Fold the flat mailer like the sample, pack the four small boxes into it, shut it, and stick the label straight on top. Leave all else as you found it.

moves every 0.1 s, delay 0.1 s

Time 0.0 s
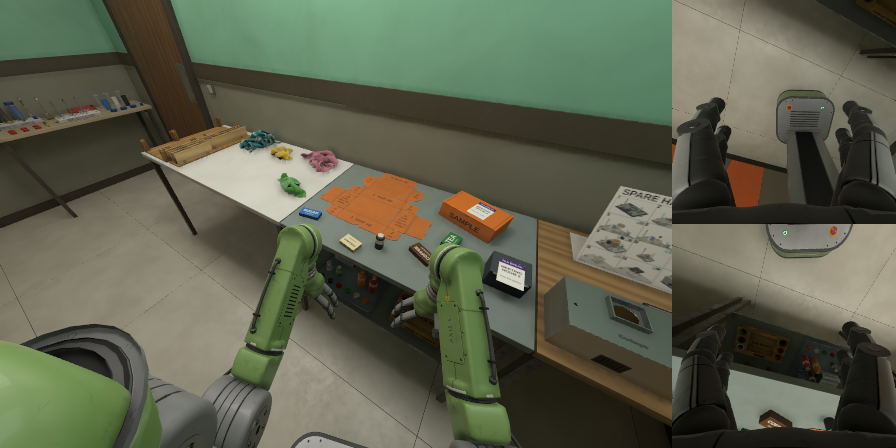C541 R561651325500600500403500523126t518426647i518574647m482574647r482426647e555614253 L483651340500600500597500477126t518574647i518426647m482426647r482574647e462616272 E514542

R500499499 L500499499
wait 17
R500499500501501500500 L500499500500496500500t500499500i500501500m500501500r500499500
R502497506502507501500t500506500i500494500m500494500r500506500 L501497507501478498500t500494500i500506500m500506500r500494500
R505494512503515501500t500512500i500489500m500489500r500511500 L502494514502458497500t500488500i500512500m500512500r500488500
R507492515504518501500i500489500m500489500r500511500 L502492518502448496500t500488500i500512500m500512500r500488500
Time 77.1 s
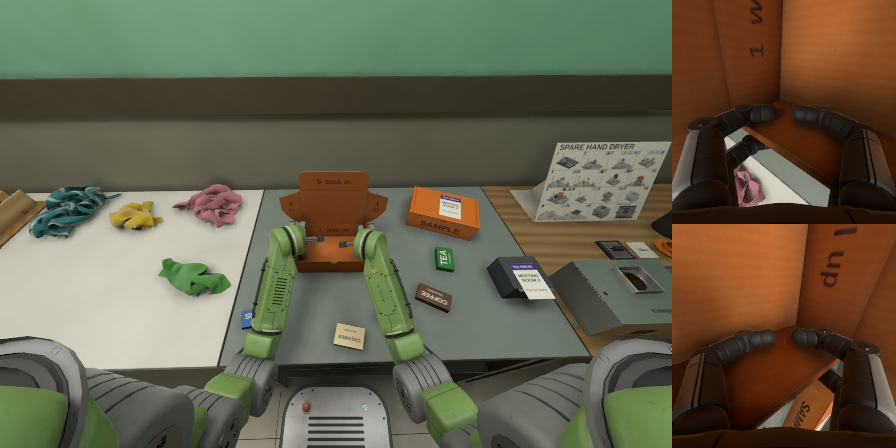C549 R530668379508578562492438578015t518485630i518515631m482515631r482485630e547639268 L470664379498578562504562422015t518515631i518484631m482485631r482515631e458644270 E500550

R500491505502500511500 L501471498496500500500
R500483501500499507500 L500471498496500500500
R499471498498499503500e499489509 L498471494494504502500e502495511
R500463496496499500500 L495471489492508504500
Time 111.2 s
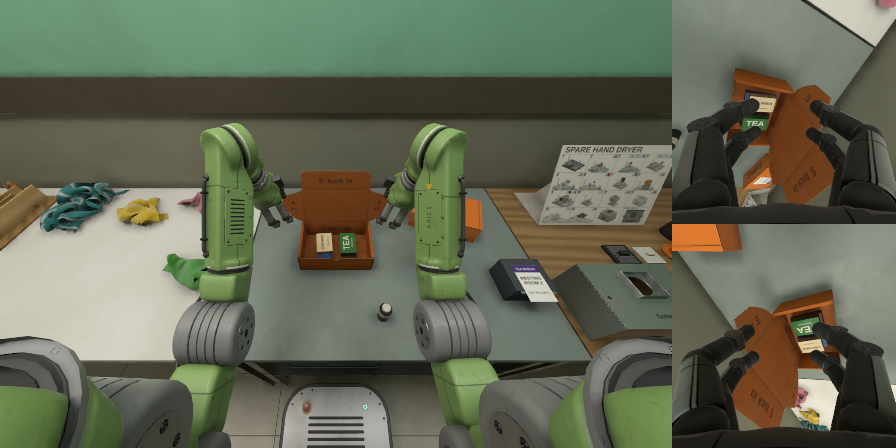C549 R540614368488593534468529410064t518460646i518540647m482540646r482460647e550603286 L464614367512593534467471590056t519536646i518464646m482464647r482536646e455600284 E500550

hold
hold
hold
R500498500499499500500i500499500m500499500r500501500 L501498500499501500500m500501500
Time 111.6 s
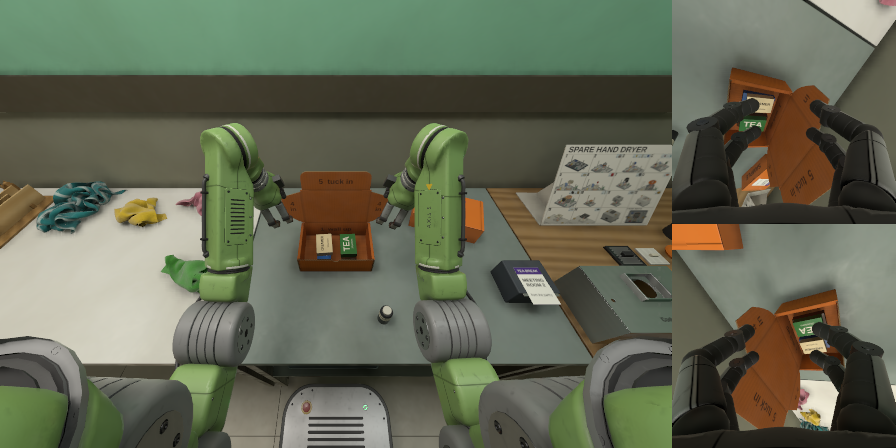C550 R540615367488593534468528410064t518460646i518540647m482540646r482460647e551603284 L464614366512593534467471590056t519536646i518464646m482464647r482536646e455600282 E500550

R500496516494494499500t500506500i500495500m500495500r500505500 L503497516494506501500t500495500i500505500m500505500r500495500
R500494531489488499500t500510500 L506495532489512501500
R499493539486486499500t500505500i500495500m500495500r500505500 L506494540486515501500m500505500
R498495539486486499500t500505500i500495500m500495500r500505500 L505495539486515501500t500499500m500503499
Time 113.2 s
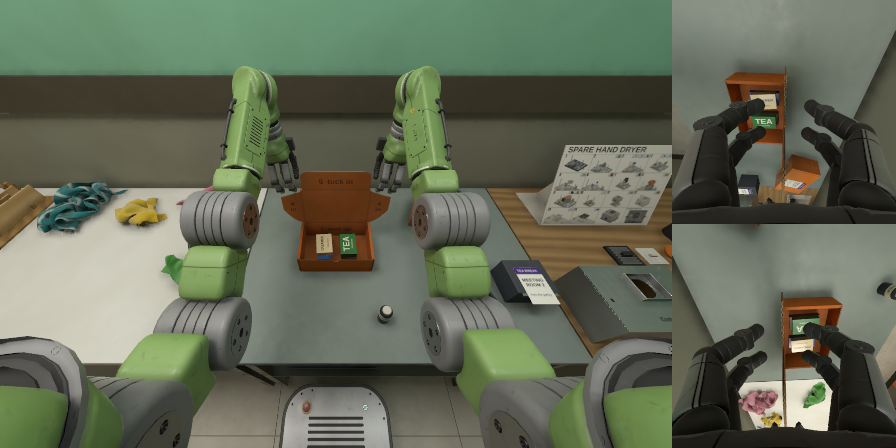C550 R538611390486599497500497400043t518470647i518530647m482530647r482471646e550573318 L467611390514599497499503600043t519530647i518471646m482470647r482530646e456572317 E500550

R500498496
Re501495498
R501499497
hold
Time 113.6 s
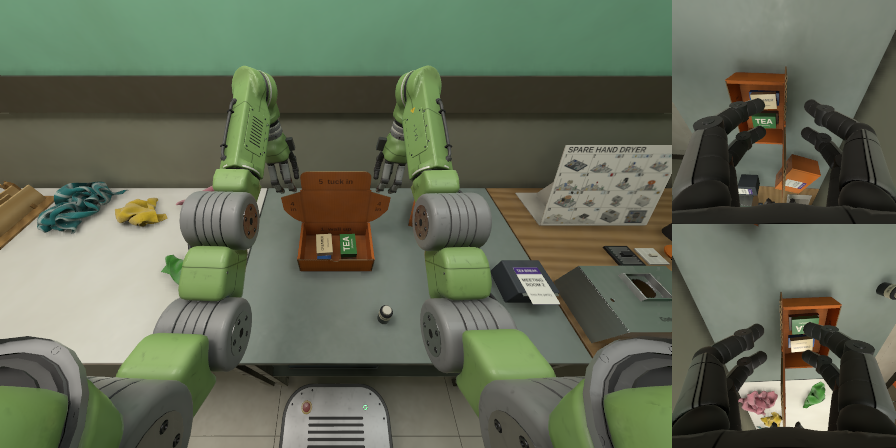C550 R538610390486599497500497400043t518470647i518530647m482530647r482470647e550572318 L467611390514599497499503600043t519530647i518471646m482470647r482530646e456572318 E500550

hold
R499514498t500502500i500499500m500499500r500501500 L500513499500502500500t500499500i500501500m500501500r500499500
R499527498t500506500i500495500m500495500r500505500 L500526498500503500500t500495500i500505500m500505500r500496500
R499532498e499521500 L500532497499502500500
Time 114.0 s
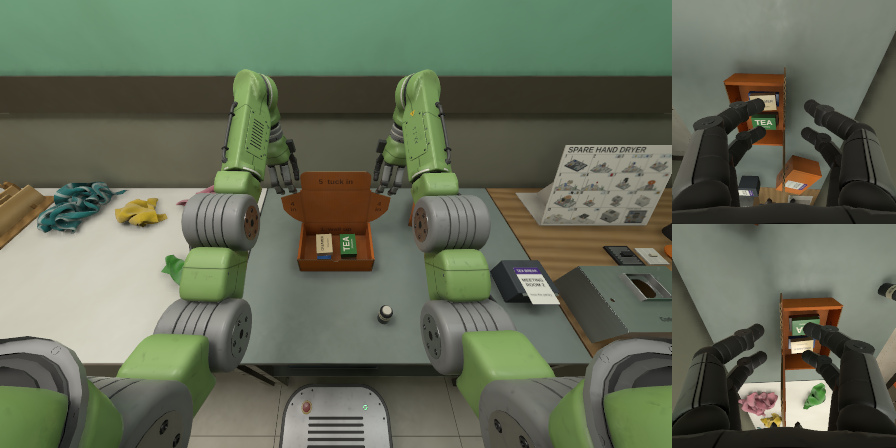C550 R538614390486599497500497400042t518471647i518529647m482529647r482471647e550574318 L467614390514599497501503600043t519529647i518471646m482470647r482530646e456573318 E500550

R500527499t500506500i500495500m500495500r500505500e500517500 L499527498t500495500i500505500m500505500r500496500e500512502
R500521498500500500500t500506500i500495500m500495500r500505500 L499521498t500495500i500505500m500505500r500496500
R500515497t500506500i500495500m500495500r500505500 L500515497t500495500i500505500m500505500r500496500
R500507497t500506500i500495500m500495500r500505500 L500508497t500495500i500505500m500505500r500496500
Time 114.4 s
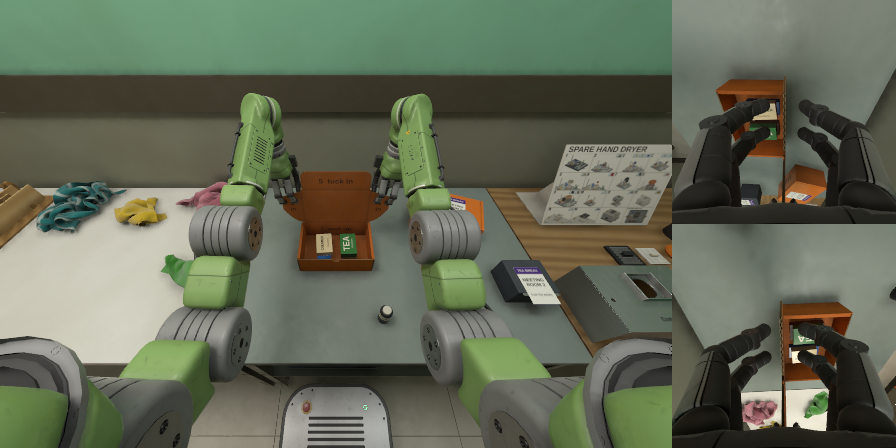C550 R538624390486599497500497400028t518479647i518523647m482523647r482477646e550581316 L467624390514599496502504600030t519523647i518477646m482477647r482525646e456579317 E500550

Rt500506500i500495500m500495500r500505500 L500502498t500495500i500505500m500505500r500496500
R500499499t500505500i500495500m500495500r500505500 Lt500495500i500505500m500505500r500496500
Rt500505500i500495500m500495500r500505500 Lt500495500i500505500m500505500r500496500
Rt500505500i500495500m500495500r500505500 Lt500495500i500505500m500505500r500496500
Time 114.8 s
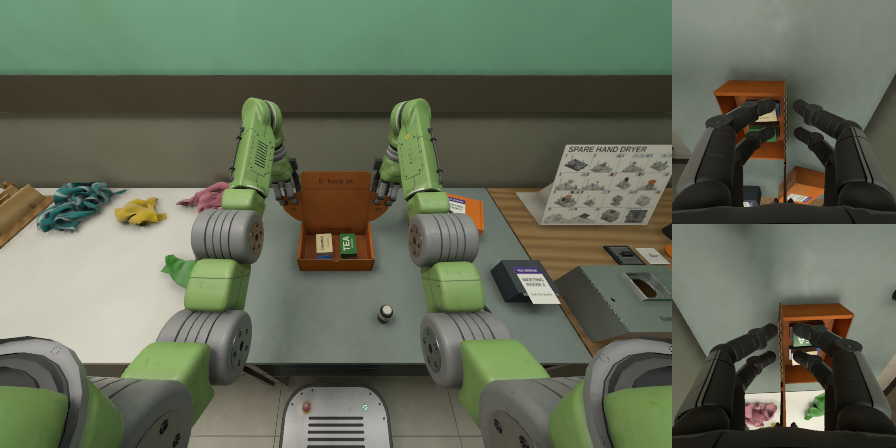C550 R538626390486599497500497400014t518487647i518517647m482517647r482483647e550583316 L467626390514599496502504600016t519516647i518483646m482483647r482519646e456581316 E500550

Rt500505500i500495500m500495500r500505500 Lt500495500i500505500m500505500r500496500
Rt500506500i500495500m500495500r500505500 Lt500495500i500505500m500505500r500496500
Rt500506500i500495500m500495500r500505500 Lt500495500i500505500m500505500r500496500
Ri500495500m500495500r500505500 Lt500495500i500505500m500505500r500496500
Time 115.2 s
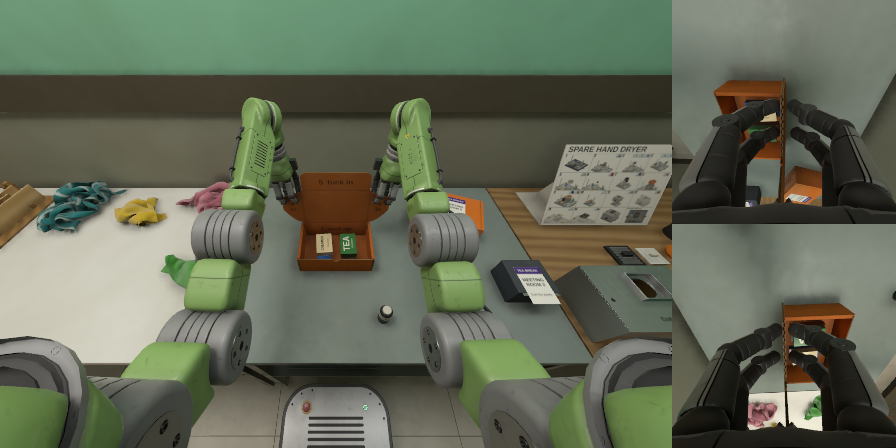C550 R538626390486599497500497400002t518493647i518511647m482511647r482489647e550583316 L467626390514599496502504600005t519510647i518489647m482488647r482515646e456581316 E500550

Rt500500499i500495500m500495500r500505500 Lt500495500i500505500m500505500r500496500e501509503
R500499497500504499500i500499500m500494500r500505500 L500499497500496501500t500496500i500505500m500505500r500496500
R500499495500510499500t500506498i500494498m500495498r500505498 L500500495500490501500t500500499i500500499m500501500r500496501
R499499493500518500500t500516493i500483491m500484491r500516491 L501500493501482501500t500500499i500500499r500496500
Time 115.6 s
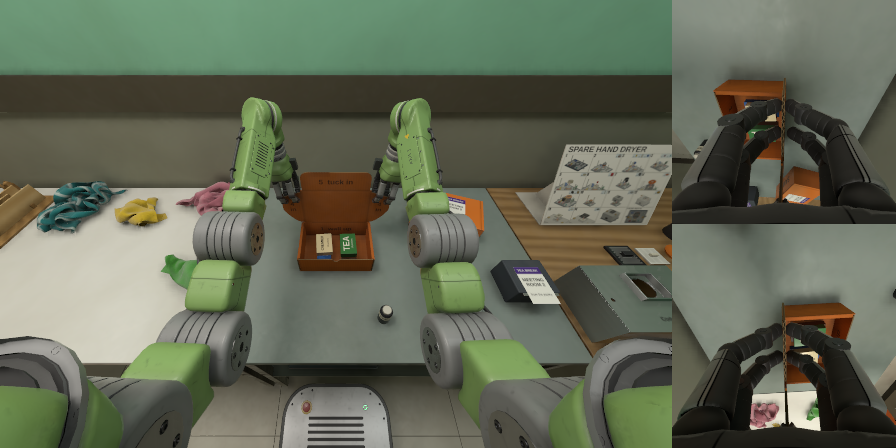C550 R538626389486599498494497400001t518492647i518509647m482508648r482492647e550584316 L467626389514599497496503600000t519507647i518491647m482491647r482511647e456583316 E500550

R499500491500523500500t500523488i500472483m500473483r500526483 L501499491501476500500r500495500
R498499489501528499500t500524486i500468480m500469480r500529482e498510487 L502499489501472500500i500501500m500502499e501510487
R497498488502532499500i500469481r500527484e497510486 L503499488501468501500t500490496i500512495m500515494r500489495
R495498487502534499500i500470481r500526484e496513485 L505499487502466501500t500482491i500523488m500526486r500478488e504513484
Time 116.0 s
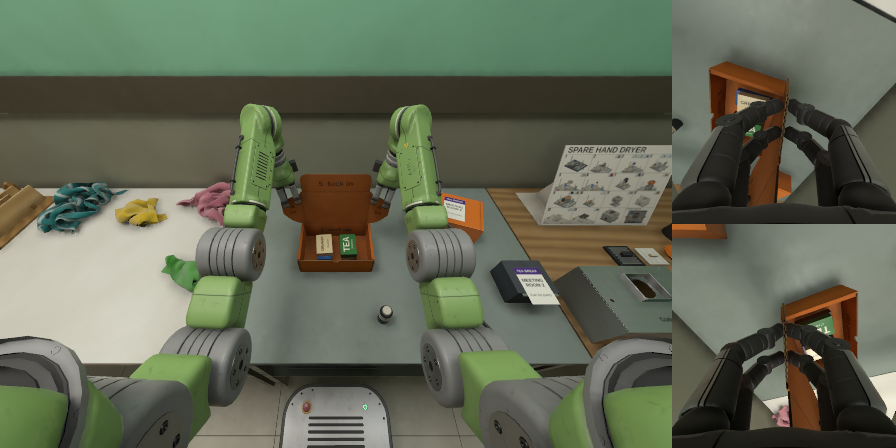C550 R537627386487599503463498407000t518495647i518507646m482508646r482495645e549590312 L467627386513599503464502593002t519510647i518491646m482490648r482507647e456589311 E500550

R494501487502535500500e495515485 L507501486502464500500t500475486i500529481m500535478r500472481e505515483
R493499488503535501500 L507499488503464500500i500527483m500533479r500473482
R491500488503535501500 L508500488503464499500t500477487m500531480
R490500489504536501500 L509500488504464498500
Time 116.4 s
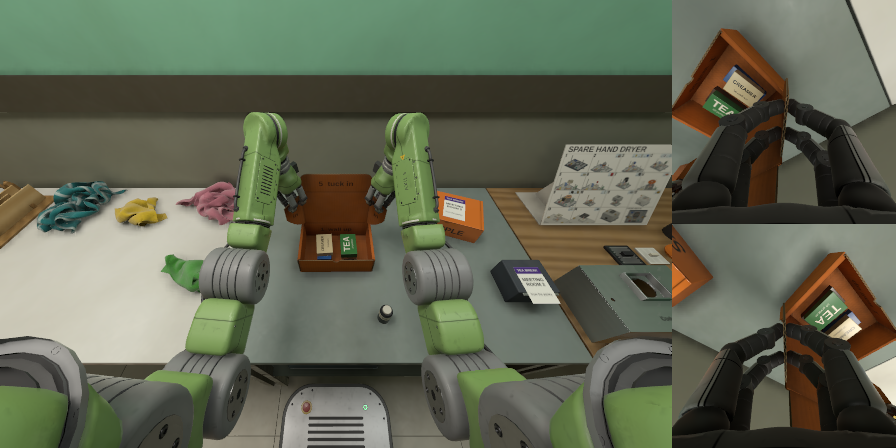C550 R535626382491599513423501436000t518495647i518507646m482508646r482495645e548594304 L470626382508599513423498564000t519508647i518495645m482492647r482505645e458594304 E500550

R490501489504536502500 L510501489504464498500
R490501490505535503500e496511495 L511502490505465498500e508515488
R490501491505533503500 L511502491505466497500
R490501492506530503500 L510502492505469496500
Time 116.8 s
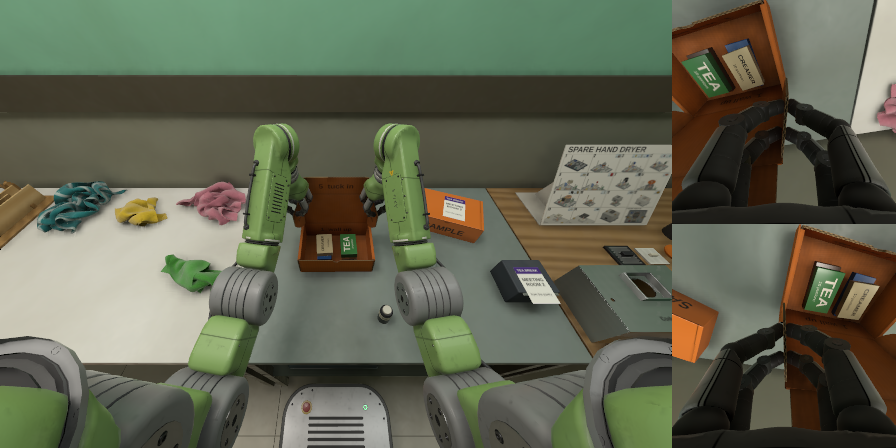C550 R532627379497598522402501482000t518495647i518508646m482507646r482495645e545602299 L473627378502598522402498518000t519508646i518495645m482493646r482506645e461602298 E500550

R491502492506525503500 L508502492506474496500
R494505488510515502500 L506505488511484498500
R497508482516506501500 L503509482516494499500
R499512477520500500500 L501512478520501500500
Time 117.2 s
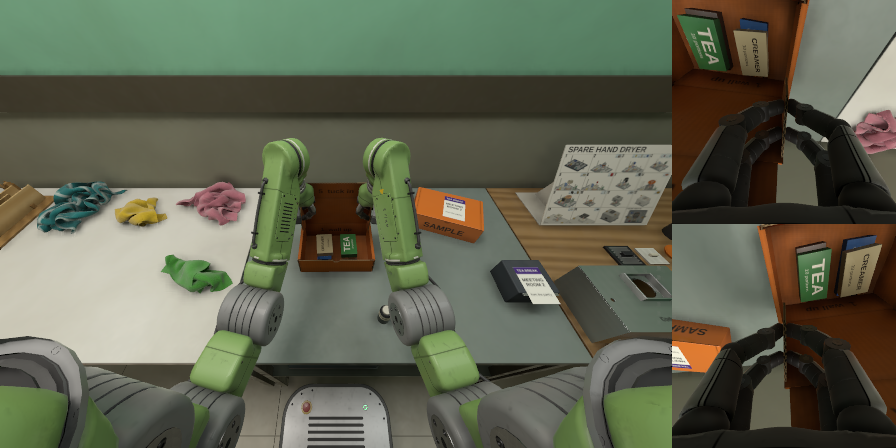C550 R529629375502594534401498511000t518495647i518508646m482507646r482494645e542610293 L476629375497594534401502487000t519507646i518495645m482493646r482506645e463610292 E500550

R500513477522497499500 L500514477522503501500
R500516479522495498500 L499516479522504502500
R501517481522494497500 L498518481522506503500
R501518483521494496500 L498519483521507504500
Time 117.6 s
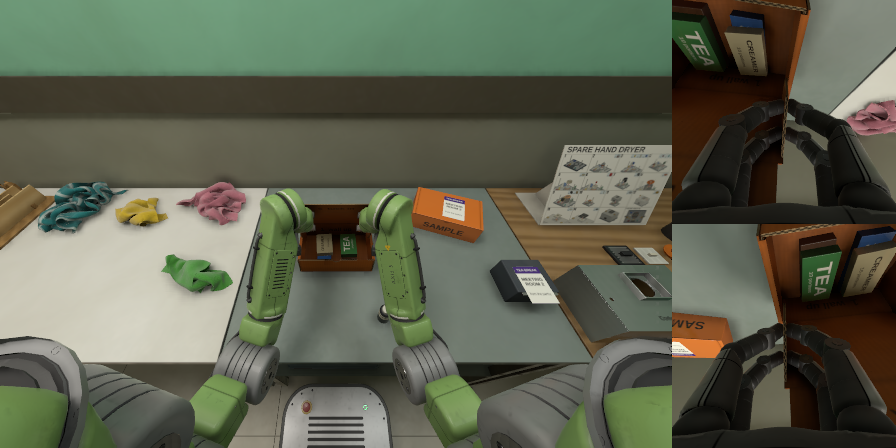C549 R530634368501580561400496507000t518495647i518508646m482507646r482494645e545629274 L475634368498580560400504492000t519507646i518495645m482493646r482505645e461629274 E500550

R501518485520494495500 L498519485520506505500
R501516487518495496500 L499517487518505504500
R501514490516496496500 L500515489516504504500
R501508494510498498500e508511477 L500509494510503502500e492505476
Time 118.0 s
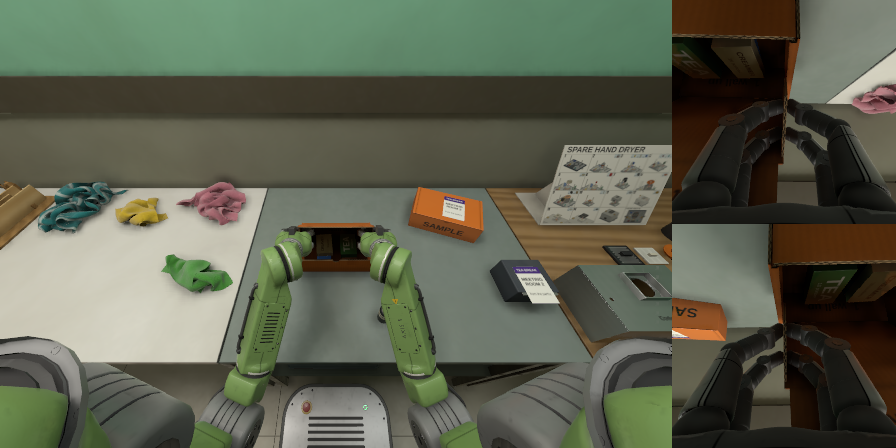C549 R530640363499561579400501498000t518495647i518508646m482507646r482494645e551640252 L475640363499561579400499500000t519507646i518494645m482493646r482506645e455640252 E500550

Re503506493 L500504498e496504490
R500500500 L500501500501501501500
hold
hold
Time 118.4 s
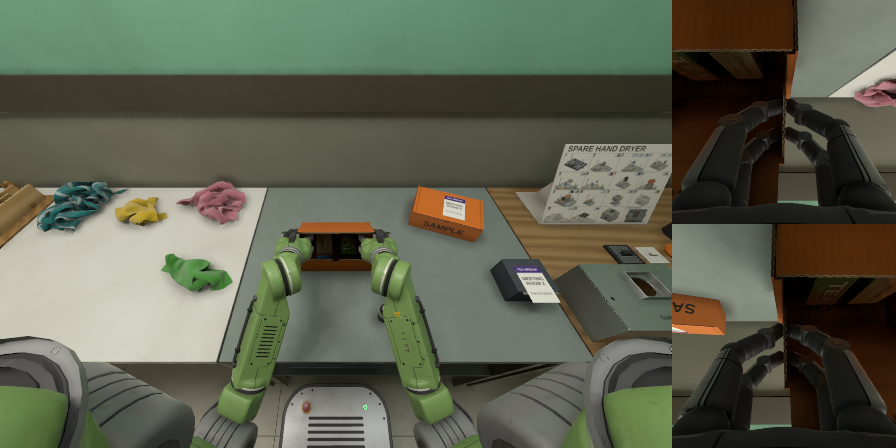C549 R530641362499556583400502497000t518495647i518508646m482507646r482495645e554642246 L475641362500556583400497501000t519506646i518494645m482494646r482506646e452641245 E500550

Lm500529482r500471482
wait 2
R500499500
hold
R500499500
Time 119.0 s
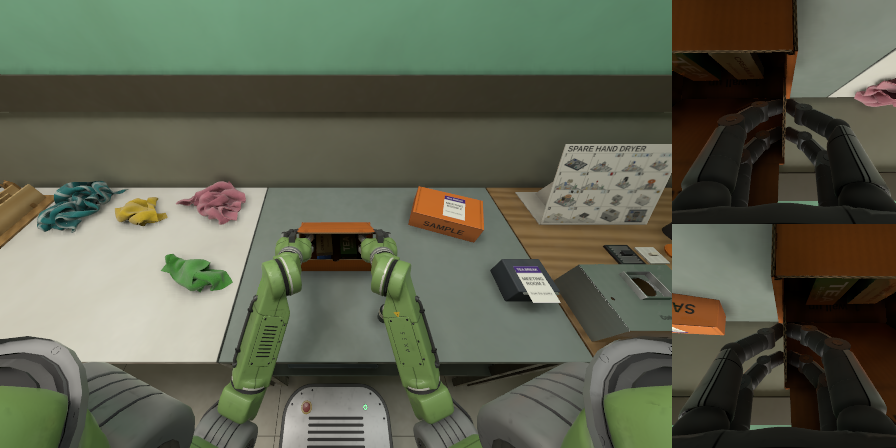C549 R530641362499556583400503497000t518495647i518508646m482507646r482495645e554642246 L475641362500556583400497501000t519506646i518494645m482494646r482506646e452641245 E500550

L500500499
hold
Lt500489495i500515493m500516493r500485493
L500499498t500501500i500501500m500501500r500499500
L500498495i500499500m500499500r500501500
L500495492t500502500i500499500m500499500r500501500
L499490484t500501499i500499499m500498499r500501499
